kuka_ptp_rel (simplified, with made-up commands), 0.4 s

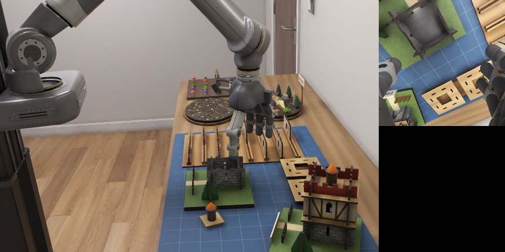R joints -16 49 -43 98 29 64 -114, 604 -131 146, -2 9 -100, 66 75 5, 125, tips 0 -76 176, 30 73 178, 0 73 178, -30 73 178. Torso joints 857. Base. Camera 357 -1173 624, 8 92 -37, 99 -12 -8

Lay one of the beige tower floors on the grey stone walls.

PTP_REL {A1 1.36, A2 5.64, A3 -2.69, A4 -7.73, A5 1.77, A6 3.92, A7 10.39}
GRIP(125.7)
SET_thumb({thumb_x 0.0, thumb_y 1.4, thumb_z 0.4})
